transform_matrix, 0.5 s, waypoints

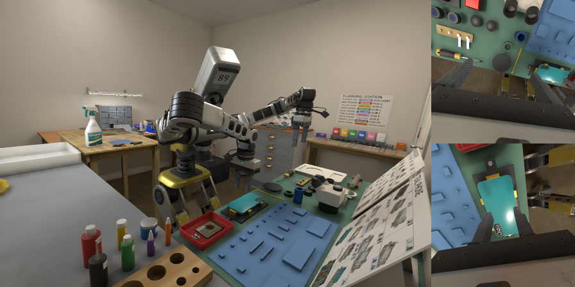R 326 -70 95, 0 1 -100, -100 4 0, 40. L 419 228 258, 0 0 -100, 0 -100 0, 110. Base. Camera 707 -707 430, -63 75 -22, 76 65 6
right matrix: -0.042 -0.999 0.000 0.326 -0.999 0.042 0.005 -0.070 -0.005 0.001 -1.000 0.095; gripper: 0.040
left matrix: 1.000 0.001 0.000 0.419 0.001 -1.000 -0.001 0.228 0.000 0.001 -1.000 0.258; gripper: 0.110
base: 0.000 0.000 0.000

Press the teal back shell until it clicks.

right matrix: -0.042 -0.999 -0.001 0.308 -0.999 0.042 -0.001 -0.114 0.001 0.001 -1.000 0.138; gripper: 0.110
left matrix: 1.000 0.002 0.000 0.419 0.002 -1.000 0.000 0.228 0.000 0.000 -1.000 0.257
